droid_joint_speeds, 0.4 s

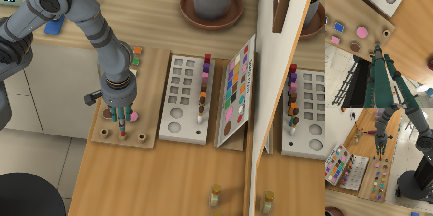R joints -19 55 31 124 -7 30 -91, 458 -130 110, 0 1 -100, 72 -69 0, 31. Torso joints 793. Base. Camera 237 -1028 1477, 21 54 -82, 94 -35 1

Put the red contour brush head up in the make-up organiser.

[0.00, 0.00, 0.01, 0.00, 0.00, -0.02, 0.00, 0.91, 0.000, 0.000, 0.000, 0.000]
